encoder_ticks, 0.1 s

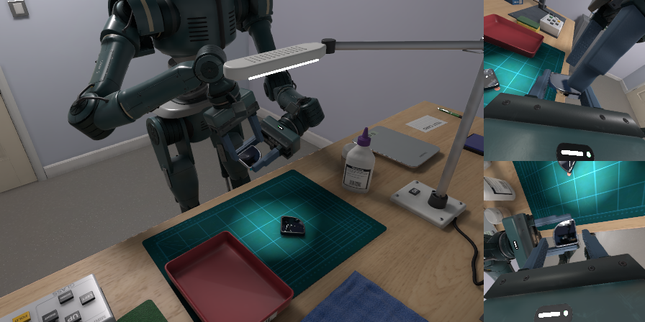R joints 45 45 -37 110 -110 96 54, 466 -197 143, 17 28 -94, -11 -95 -30, 66. L joints 36 -10 -31 65 -104 69 120, 469 -195 108, -11 -95 -30, -98 6 18, 52. Torso joints 475. Camera 963 -658 535, -63 56 -54, 68 73 -3
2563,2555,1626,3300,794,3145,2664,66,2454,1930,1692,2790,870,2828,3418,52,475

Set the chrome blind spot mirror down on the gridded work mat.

2559,2557,1626,3302,792,3142,2664,66,2454,1930,1691,2790,870,2828,3417,42,475
